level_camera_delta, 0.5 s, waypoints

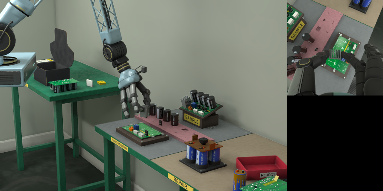R 0 620 2014, 47 84 -29, -54 2 -84, 30, tips 0 -28 176, 30 97 176, 0 26 178, -30 95 176. Base. Camera 748, 0 27 96, 100 0 0

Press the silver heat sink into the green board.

R439514501500546501485t500513496i500500500m500481494r500500500
